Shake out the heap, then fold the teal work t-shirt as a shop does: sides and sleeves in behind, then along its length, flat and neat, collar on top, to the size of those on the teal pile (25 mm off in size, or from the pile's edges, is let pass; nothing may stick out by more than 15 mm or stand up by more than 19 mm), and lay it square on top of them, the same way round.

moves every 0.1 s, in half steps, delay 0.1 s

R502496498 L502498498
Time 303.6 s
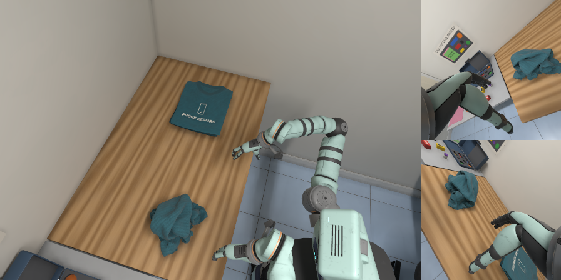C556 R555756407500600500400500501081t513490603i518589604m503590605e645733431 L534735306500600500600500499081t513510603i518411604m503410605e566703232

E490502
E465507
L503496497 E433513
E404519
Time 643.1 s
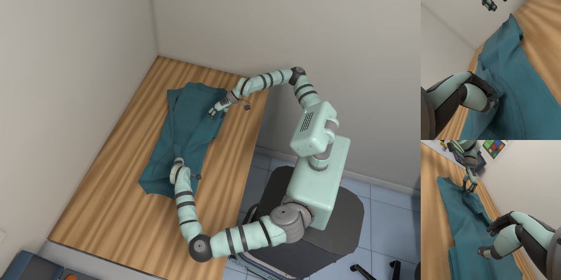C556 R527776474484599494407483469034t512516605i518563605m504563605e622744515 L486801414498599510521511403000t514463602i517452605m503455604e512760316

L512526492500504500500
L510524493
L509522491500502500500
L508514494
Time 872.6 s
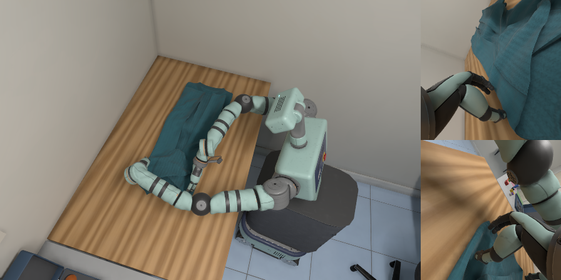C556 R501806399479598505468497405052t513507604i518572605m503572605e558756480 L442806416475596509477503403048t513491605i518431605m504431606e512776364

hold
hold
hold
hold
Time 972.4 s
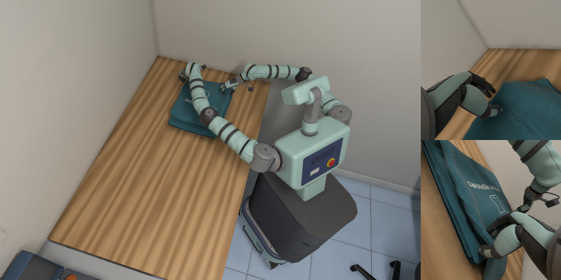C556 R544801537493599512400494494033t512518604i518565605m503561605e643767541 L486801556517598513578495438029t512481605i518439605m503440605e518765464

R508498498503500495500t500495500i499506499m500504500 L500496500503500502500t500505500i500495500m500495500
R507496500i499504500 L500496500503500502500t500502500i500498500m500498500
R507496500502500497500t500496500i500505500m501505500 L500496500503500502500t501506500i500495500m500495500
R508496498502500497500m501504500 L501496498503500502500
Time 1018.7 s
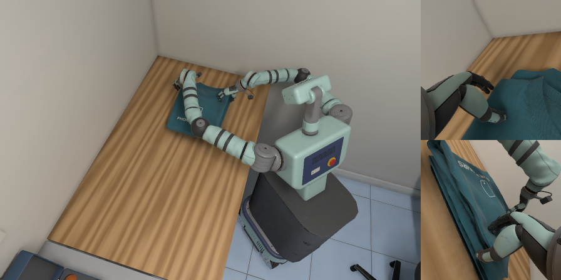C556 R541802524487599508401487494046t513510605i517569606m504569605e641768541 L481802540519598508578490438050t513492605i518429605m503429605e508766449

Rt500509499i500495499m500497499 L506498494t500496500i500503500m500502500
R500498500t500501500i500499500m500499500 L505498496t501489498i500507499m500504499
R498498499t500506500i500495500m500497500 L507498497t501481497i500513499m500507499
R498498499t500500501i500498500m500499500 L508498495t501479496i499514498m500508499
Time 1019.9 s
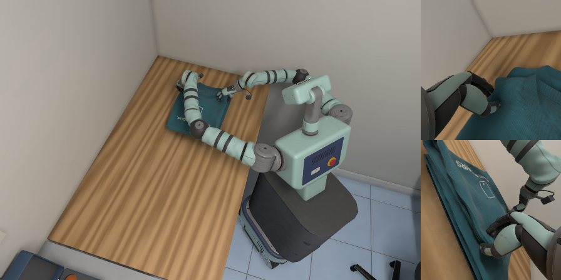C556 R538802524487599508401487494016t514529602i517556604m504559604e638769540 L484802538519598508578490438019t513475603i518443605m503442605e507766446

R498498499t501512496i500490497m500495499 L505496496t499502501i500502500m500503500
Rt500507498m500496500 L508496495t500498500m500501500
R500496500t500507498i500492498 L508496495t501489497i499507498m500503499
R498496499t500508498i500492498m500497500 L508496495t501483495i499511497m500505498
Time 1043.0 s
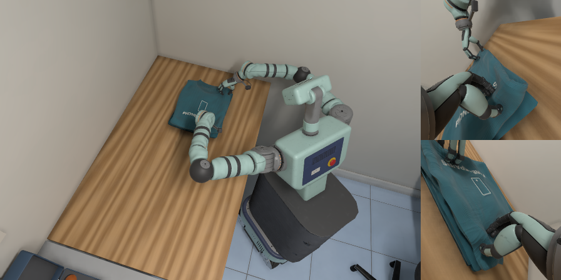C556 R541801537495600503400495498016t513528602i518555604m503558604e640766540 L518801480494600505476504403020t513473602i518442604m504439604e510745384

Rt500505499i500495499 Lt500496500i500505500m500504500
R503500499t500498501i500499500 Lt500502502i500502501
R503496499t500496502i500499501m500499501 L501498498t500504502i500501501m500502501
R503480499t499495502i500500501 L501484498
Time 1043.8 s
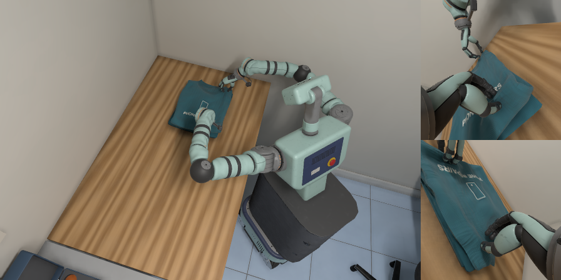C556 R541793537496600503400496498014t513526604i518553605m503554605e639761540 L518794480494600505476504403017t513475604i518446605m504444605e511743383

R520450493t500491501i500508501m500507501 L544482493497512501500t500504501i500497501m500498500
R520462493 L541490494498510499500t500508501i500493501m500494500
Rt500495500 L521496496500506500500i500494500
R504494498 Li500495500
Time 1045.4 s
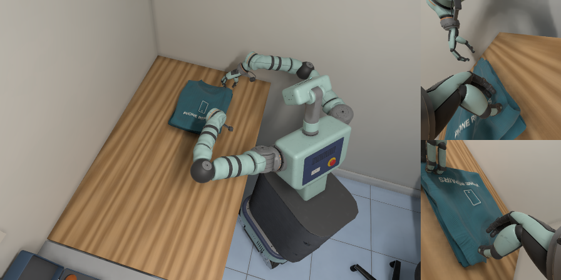C556 R544785536495600503400496498030t513518604i518561606m503561606e641757540 L530796479494600506477504403025t513478604i518441605m503441605e511743383

L502516497i500498500m500498500
L502508497t500503500i500498500m500498500
L502504497t500502500
L502502497t500503500i500498500m500498500
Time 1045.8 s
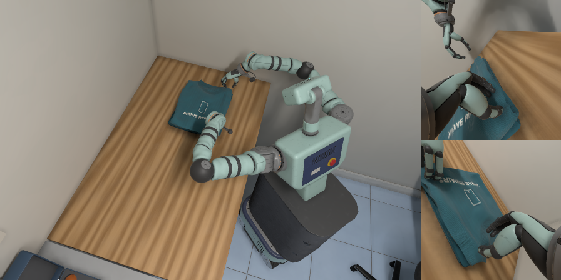C556 R544785536495600503400495498030t513518604i518561606m503561606e641757540 L530800479494600506477504403031t512482604i518439605m503439605e510744383

L501502498500502500500
L501504498t501505500i500498500m500498500
L500504496t501506501i500498500
L500504496499500502500i500498500
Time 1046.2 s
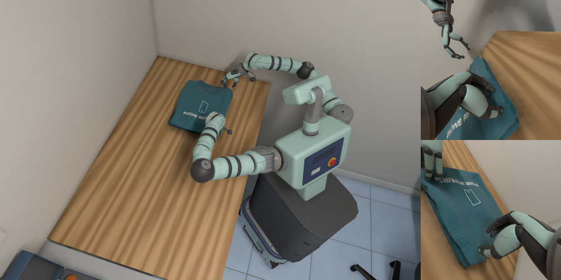C556 R544785536495600503400495498030t513518604i518561606m503561606e641757540 L530801478495600506476505403033t512482604i518437605m503437605e510744383

Lt501507501i500498500
L501504498
Lt501508501
Lt501509501m500499501
hold
L501498498t501510501
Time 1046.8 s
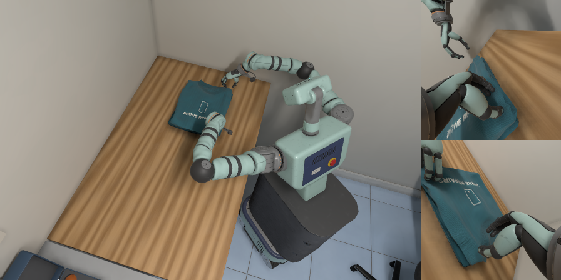C556 R544785536495600503400495498030t513518604i518561606m503561606e641757540 L530801478494600505476504403034t512483604i518436605m503436605e510744383

L502478497t501510501
L502460497t501510501i500499501
L501450498
L499454502t500496500i500503500m500502500
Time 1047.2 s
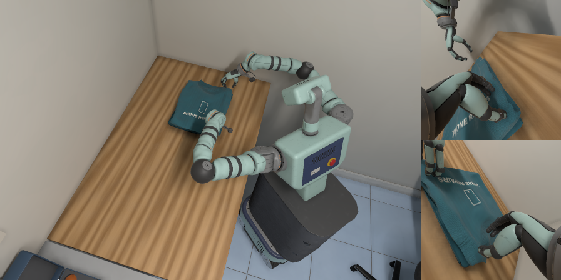C556 R544785536496600503400496498030t513518604i518561606m503561606e641757540 L530794478494600505476504403045t513493605i518435606m503436606e512742382

L486476508t499491499
L472496511501502498500t499498499i500505499m500503499
L467502513t499499500i500501500
L472504511502502501500t500495500i500502500m500502500
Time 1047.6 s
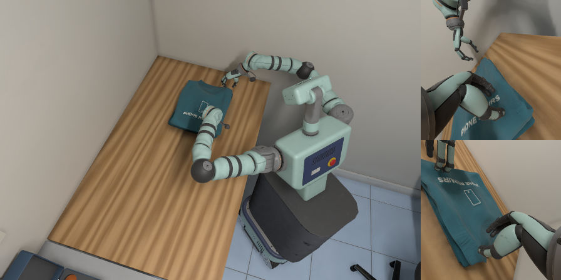C556 R544785536495600503400496498030t513518604i518561606m503561606e641757540 L524792480495600506475504403037t513488605i518439605m503438605e511743383

L488516504t500495500
L500524500t500494500m500501500
L503526499t500493499i500505499m500503499
L503524499t500492498i500506499m500503499
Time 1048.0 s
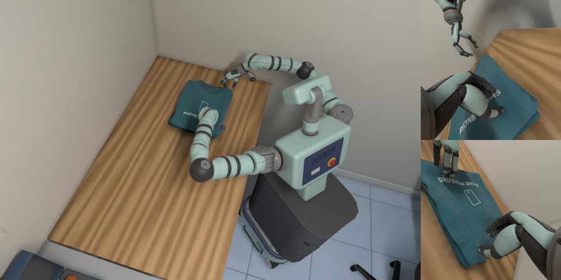C556 R544785536495600503400495498030t513518604i518561606m503561606e641757540 L522797481495600506474505403028t513481605i518441605m503440605e510745384

L502516497t500496499i500503500m500501500
L502506497t500503500i500496500m500497500
L502502497t500507501i500493501m500495501
L502502497t500507501
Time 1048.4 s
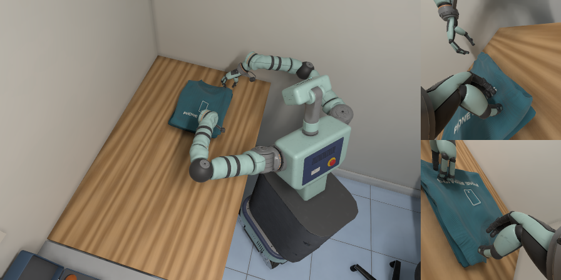C556 R544785536495600503400496498030t513518604i518561606m503561606e641757540 L522800481494600506474505403027t513480604i518441605m503439605e510745384

Lt500506501
L501498498t500505501i500498500m500499500
Lt500505501
Lt500505500i500498500
Lt500506500i500497500m500497500
L502500497499502502500i500497500
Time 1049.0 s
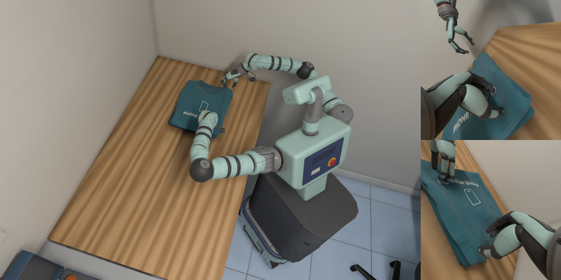C556 R544785536495600503400496498030t513518604i518561606m503561606e641757540 L522801481494600506474505403036t512485605i518437605m503437605e510745384

L500504496t501506500i500495500m500496500
L500504496t501506500m500496500
L500504496
L502504497i501498500
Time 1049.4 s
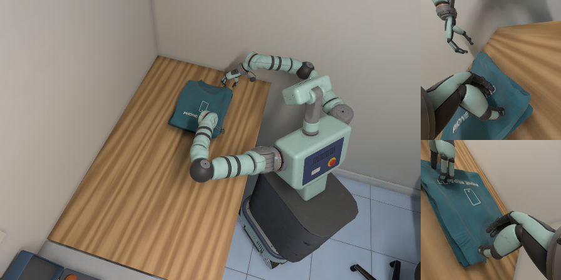C556 R544785536495600503400495498030t513518604i518561606m503561606e641757540 L522801480494600506474504404040t513486604i517434605m503434605e510745384

Lt500507500
hold
L502498497
L502482497
L503464499t500499500i500501500
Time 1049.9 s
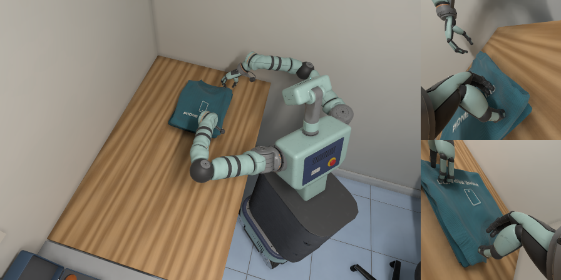C556 R544785536496600503400496498030t513518604i518561606m503561606e641757540 L522800480494600506473504404047t513491604i518432605m503432605e510744383

L503454499t501488499i499507499m500503499
L499458502t501479497i499512498m500506499
L487474511501500498500t501478496i499513498m500507499
L475492518t499502501i500499501m500501501
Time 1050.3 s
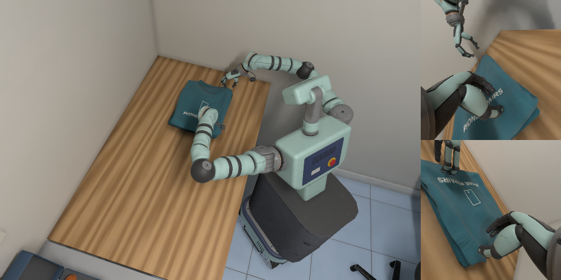C556 R544785536495600503400495498030t513518604i518561606m503561606e641757540 L520792481494600506473505404021t513474602i517443604m503437604e510744383

L471498522503498499500t499508502i500496502
L473500521m500502501
L487510511i500499500
L499522502
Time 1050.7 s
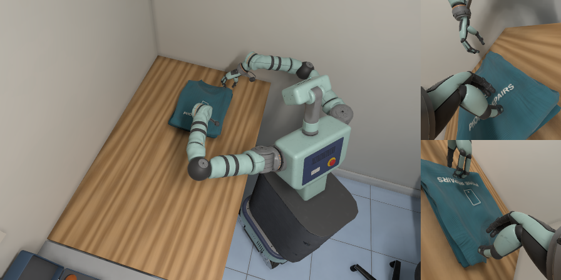C556 R544785536496600503400496498030t513518604i518561606m503561606e641757540 L515794485495600507474506404030t512481604i517439605m503439605e508747387

L503528499m500501500
L503526499t500503500i500498500m500498500
L502516497
L501506494t500504500i500497500m500496500
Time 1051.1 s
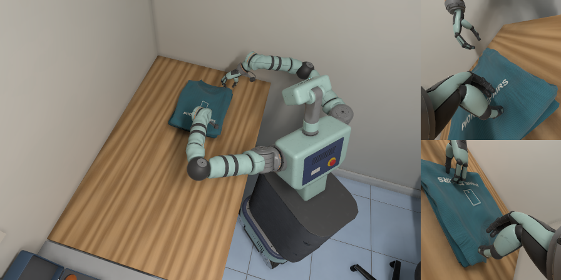C556 R544785536495600503400496498030t513518604i518561606m503561606e641757540 L515800485495600507474506404033t512483604i517438605m503438605e507748387

L500502493t500504500i500497500m500496500
L501502494499502502500t501504500i500497500
L501504494t501506500i500496500m500496500
L501504494
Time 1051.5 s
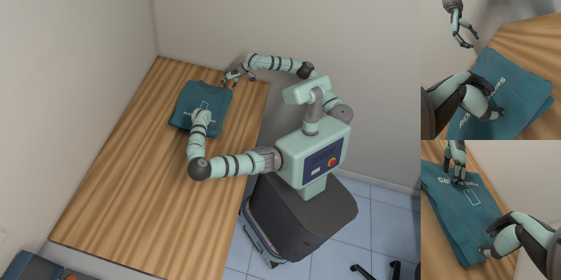C556 R544785536495600503400496498030t513518604i518561606m503561606e641757540 L514801484494600507473505404040t513487604i517434605m503434605e508747386

L501502494498500499500t500509500i500494500m500495500
L501502494i501494500
L501502494t501508501i501494500
hold
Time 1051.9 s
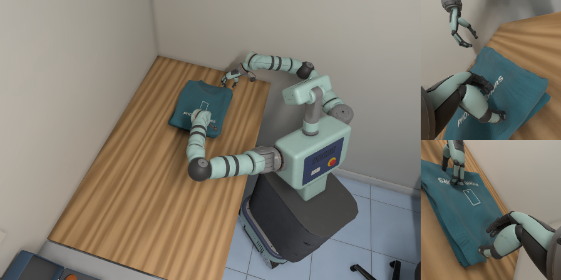C556 R544785536495600503400496498030t513518604i518561606m503561606e641757540 L514802483495600507473505404051t512493604i518430605m503430605e508747386

hold
L503496499t501499500i500501500m500501500
L503480499t501489499i500507500m500503499
L503464499t501481498i500512499m500506499
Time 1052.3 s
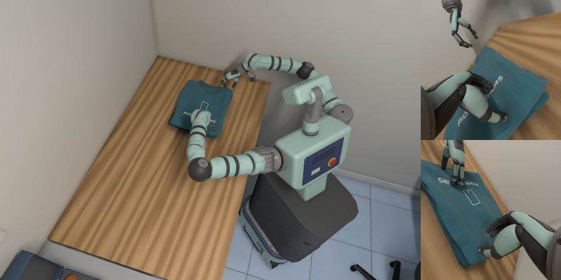C556 R544785536496600503400496498030t513518604i518561606m503561606e641757540 L514800483495600506473505404050t513493605i518430605m503430605e508746385

L503454499t501478497i500514499m500507499
L503456499t500487498m500508500
L503474499t499513501i500490501m500495501
hold
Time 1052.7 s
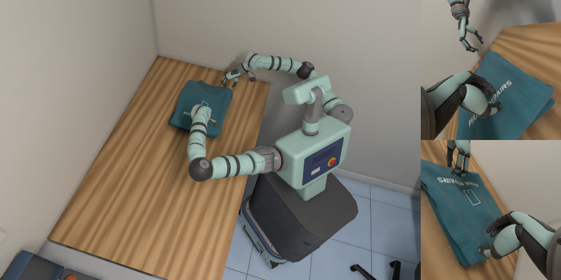C556 R544785536495600503400495498030t513518604i518561606m503561606e641757540 L514793483495600506473505404022t514474603i518443604m503437604e509745385

L503496499
hold
Lt501500500i500501500m500501500
R509496493501498498500t500499500i500501500m500501500 L494496499500492500500t501500500i500501500m500501500
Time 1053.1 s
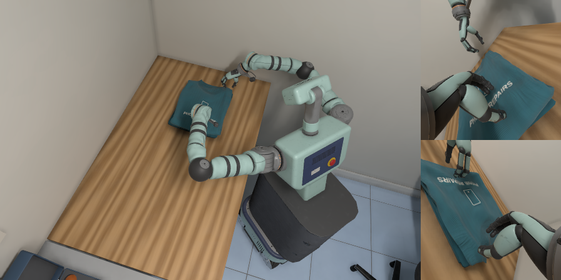C556 R544785536495600503400496498030t513518604i518561606m503561606e641757540 L514793483495600506473505404049t513491604i518430605m503430605e509745385

R515496483503492495500t500501500i500499500m500500499 L481496500503478499500t500499500
R518494478503490495500t500499500i500501500m500501500 L476494502503470499500i500501500
R519494476503490495500i500500499 L474494501503468499500m500501500
R519494476506490494500t500498500i500502500m500502500 L473494502503466499500t500497500i500502500
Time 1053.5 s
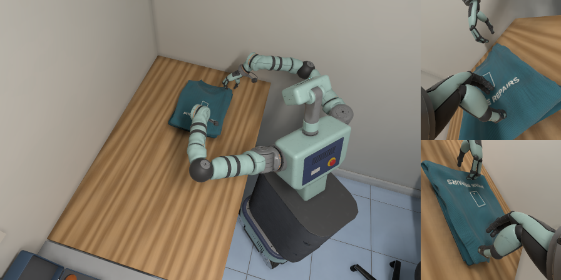C556 R547785532499600505400499492031t513518604i518561605m503561605e642756541 L509792483495600507493506400047t513491604i518431605m503431605e510744384

R519494476504490493500t500499500i500501500m500500499 L475496503503466499500t500491499i500505499m500503499
R519494476504490493500t500498500i500502500m500502500 L476496502503466499500t500497500i500502500m500501500
R519496476504490493500t500499500i500501500m500501500 L474494501503468499500t500491499i500506499m500504499
R519496476504490493500t500498500i500502500m500502500 L473494502503468499500t500502500i500499500m500501500
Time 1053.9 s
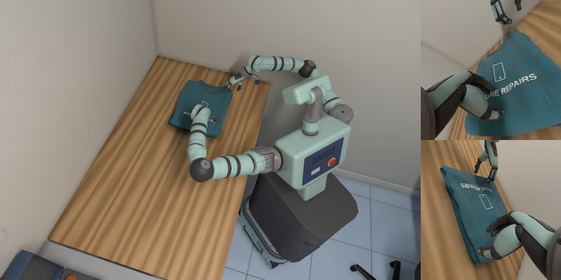C556 R551784527503600509401505484034t512516604i518563605m503563605e643754541 L502792484494600507519508402038t513485604i518435605m503433605e510744384

R518496478504488493500t500499500i500501500m500501500 L473494502504466498500i500500501
R519496476503488495500t500498500i500502500m500502500 L474494501504466498500i500498501m500500501
R519494476503490495500t500499500i500501500m500501500 L476496502503468499500t500501500
R519494476504490493500t500498500i500501500m500502500 L475496503503468499500t500498500i500502499
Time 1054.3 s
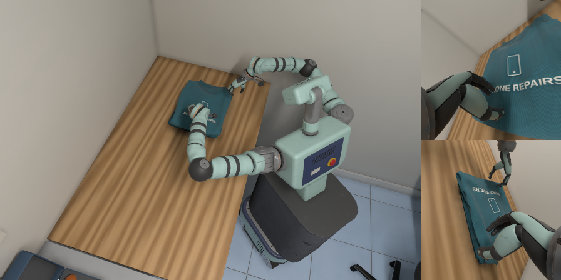C556 R555784522507599513403510476037t512514604i518565605m503565605e644752541 L496792485494600508543510410040t513486604i518434606m503434605e509746386

R519494476504490493500t500499500m500501500 L473494502503468499500t500493499i500505499m500502499
R519496476504490493500t500498500i500502500m500501500 L474494501503468499500t500498500i500503499
R519494476504490493500t500499500i500501500 L476494502503466499500t500492499i500506499m500504499
R519494476504490493500t500498500i500502500m500501500 L475494503503466499500t500501501i500500501m500500501
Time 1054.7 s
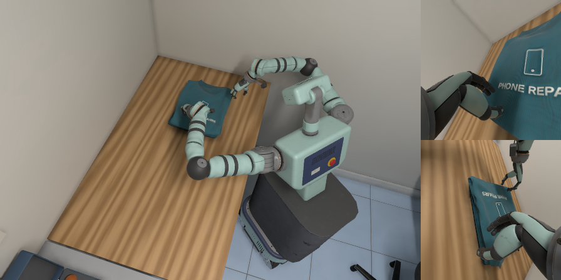C556 R558784517511598517406516469040t512513604i518566605m503566605e643750540 L489791486493599508565511425032t513482604i518439604m503436604e506748389

R518496478503490495500t500499500i499500500 L476494502501468498500t500495500i500503500m500501500e486516527
R518496478503490495500t501498500i500502500m500502500 L476496502501468498500t500503501i500498501m500501501e487514525
R519494476504490493500i500501500 L475494503503468499500m500502500
R516496481503492495500 L483504501503476499500
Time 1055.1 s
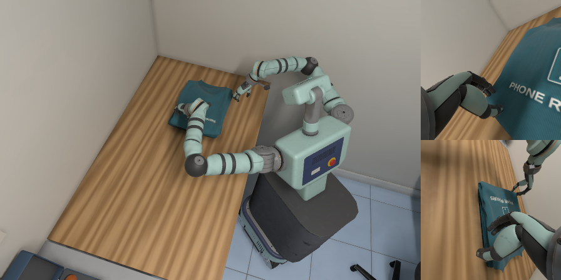C556 R562783512514597521410521462043t513511604i518567605m503567605e643748539 L483791486493599508582510443031t513481604i518439605m503438605e504751394

L494516499i500499500
L501524498
R503496499 L503524499
L503524499
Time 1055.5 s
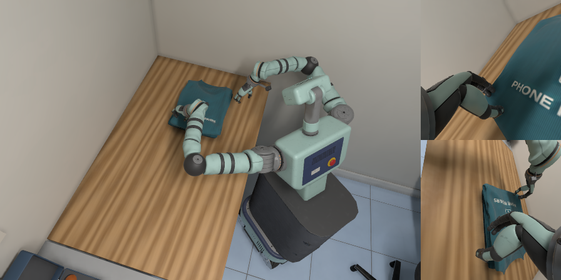C556 R563783511514597522411522461044t513511604i518567605m503568605e643747539 L482795486493599509584510447032t513483605i518438605m503438605e504752394

L503526499
L501520498498498499500t500503500i500498500m500498500
L498506499498494496500t500501500i500500499m501500500
L497500501498492496500t500505500i500496500m500495500
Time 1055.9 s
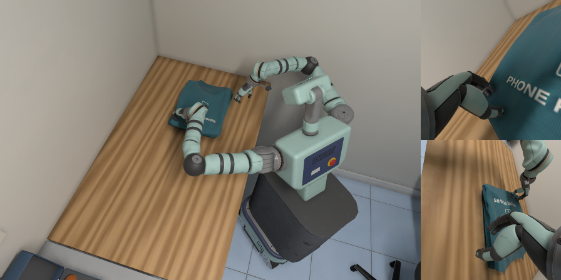C556 R563783511514597522411522461044t513511604i518567605m503568605e643747539 L482800486494600508585509449034t513484605i518437605m504437605e503754395

L497500501498492496500t500502500i500499500m500498500
L496500500498492496500t500507500i500494500m500493500
L496502500498492496500t500504500i500499500m500496500
L497502501499492495500t499509499i500493500m500491500
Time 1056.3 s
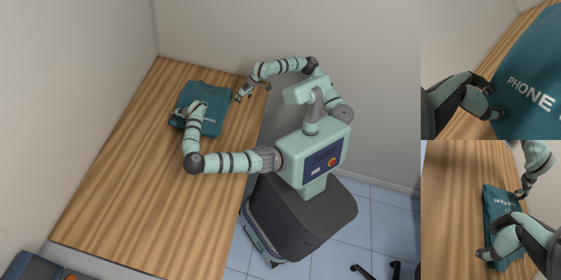C556 R563783511515597522411522461044t513511604i518567605m503568605e643747539 L481801487497600505589505454042t513488604i518434605m504433605e502755398

L496502500498492496500t499505499i500497500m499495500
L496502500498492496500t500510499i500491500m499491500
L497502501498492496500t500510500i500492500m499492500
L497500501498494496500t500509500i500492500
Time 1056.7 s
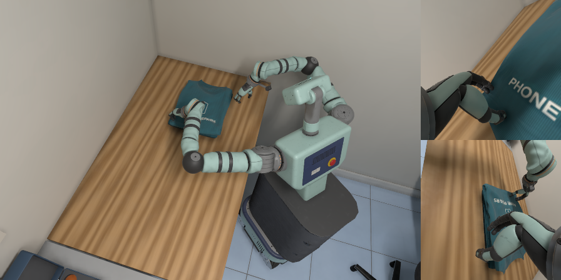C556 R563783511514597522411522461044t513511604i518567605m503568605e643747539 L479802487500600504591501459055t512494604i518427605m503425605e502757400

L500500500t500507500
Lt500500501i500501500
Lt501488500i500509500m501505500
Lt501480499i500514500m501508500
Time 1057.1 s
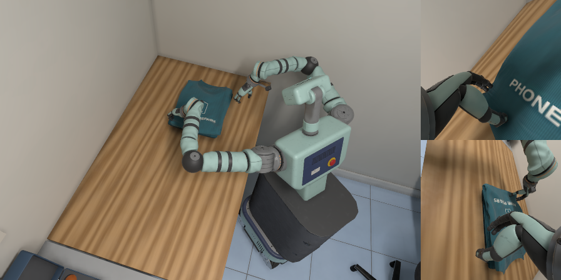C556 R563783511514597522411522461044t513511604i518567605m503568605e643747539 L479802487501600503592500460058t512495604i518426605m503423605e501757400

Lt501478498i500514499m501509500
Li500511499m500508500
Lt501491499i500507499m500507500
Lt500496500m500506500
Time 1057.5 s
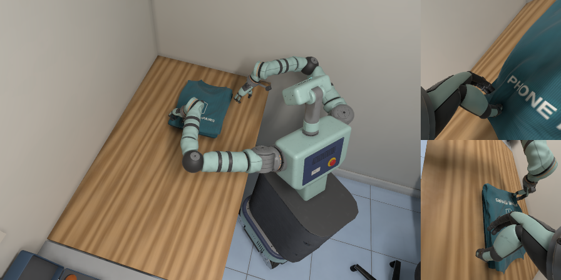C556 R563783511515597522411522461044t513511604i518567605m503568605e643748539 L479802487501600503592500460029t513478603i518439605m504433605e501757400

R501498498 Lt500499500
hold
R500498500 Lt500500501i500501500m500502500
Lt500501500
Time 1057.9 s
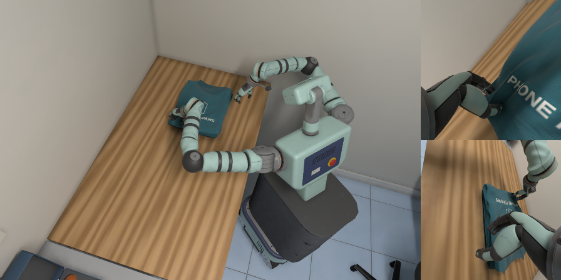C556 R562783511515597522411522461044t513511604i518567605m503568605e643748539 L479802487501600503592500460027t513478604i518440604m504437605e501757400

hold
Lt500501500
R503496499
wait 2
L503498499t500501500
L503482499i500500501
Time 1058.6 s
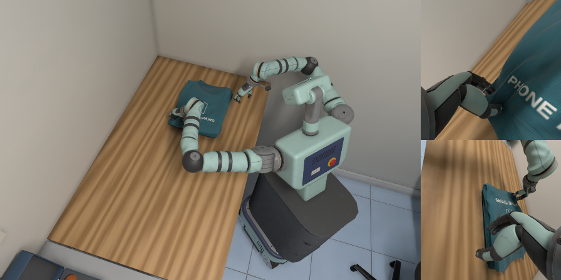C556 R562783511514597522411522461044t513511604i518567605m503568605e643748539 L479802487501600503592500460027t513479604i518440605m504438605e501757400

L504464498
L504454498
L504452500
L513468513502510504500t500503501i500498500m500498501
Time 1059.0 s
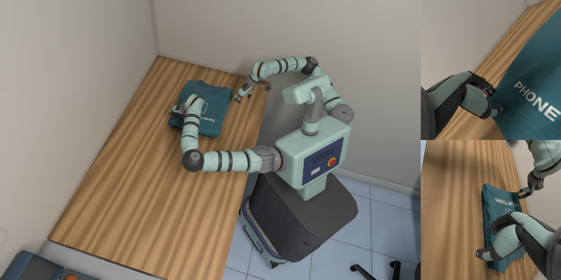C556 R562783511515597522411522461044t513511604i518567605m503568605e643747539 L479793487501600503592500460028t513480604i518440606m504438605e502755401

L526486527503520507500m500499501
L532494533504522509500t500509500i500492500m500494500
L532496533505522508500t500508500
L521506519504514505500
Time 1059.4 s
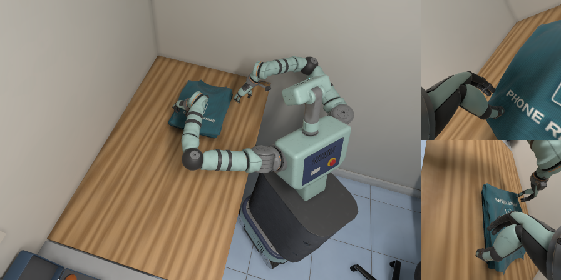C556 R562783511515597522411522461044t513511604i518567605m503568605e643747539 L484792493497600506585506448038t513485605i518435606m504435605e501756402

L509518505
L504522500
L503522499
L503522499
